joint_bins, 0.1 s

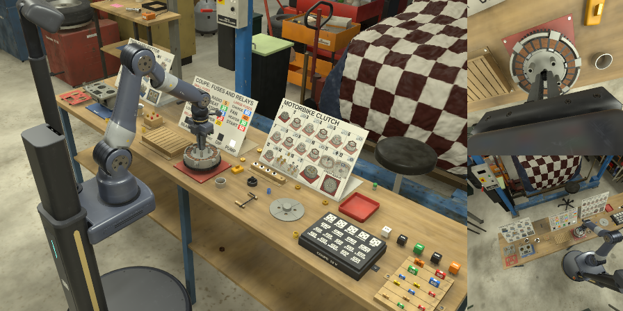R joints 5 29 98 0 54 -5, 459 -37 109, -1 0 -100, 0 -100 0, 10. Torso joints 528. Base. Camera -592 -1245 1099, 60 58 -55, 70 -72 0

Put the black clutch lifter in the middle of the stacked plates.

128 129 128 128 127 128 0 128 128 128 128
